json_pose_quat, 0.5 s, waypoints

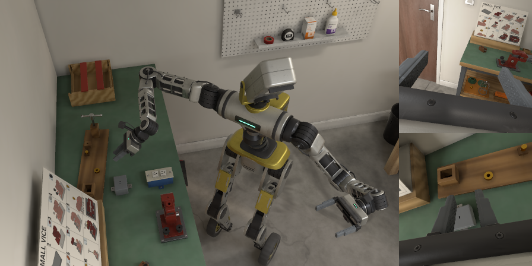R 448 -446 159, 54 -52 -67, -75 -65 -10, 30. L 326 445 250, 82 -57 -7, -58 -81 -4, 110. Base. Camera 1241 494 1497, -59 -38 -71, -55 84 0
{"right": {"position": [0.448, -0.446, 0.159], "rotation": [0.127, 0.823, -0.396, 0.387], "gripper": 0.030}, "left": {"position": [0.326, 0.445, 0.250], "rotation": [0.192, 0.692, -0.237, 0.655], "gripper": 0.110}, "base": [0.000, 0.000, 0.000]}

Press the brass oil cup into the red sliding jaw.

{"right": {"position": [0.433, -0.629, 0.083], "rotation": [0.172, 0.816, -0.398, 0.382]}}
